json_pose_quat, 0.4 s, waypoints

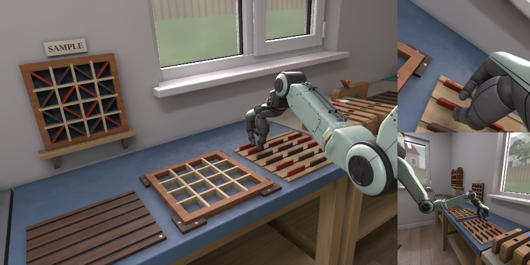R 488 -519 39, 6 -3 -100, 69 -72 6, 5, tips 19 38 149, 21 74 150, 8 52 89, -14 48 80. Base. Camera 319 378 449, 36 -86 -37, -93 -36 -9
{"arm": {"position": [0.488, -0.519, 0.039], "rotation": [0.024, 0.927, 0.373, 0.020], "gripper": 0.005, "thumb": [0.019, 0.038, 0.149], "index": [0.021, 0.074, 0.150], "middle": [0.008, 0.052, 0.089], "ring": [-0.014, 0.048, 0.080]}, "base": [0.000, 0.000, 0.000]}

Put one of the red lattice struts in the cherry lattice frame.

{"arm": {"position": [0.487, -0.518, 0.025], "gripper": 0.000, "thumb": [0.019, 0.044, 0.149], "index": [0.021, 0.069, 0.150], "middle": [0.007, 0.052, 0.089], "ring": [-0.014, 0.048, 0.079]}}
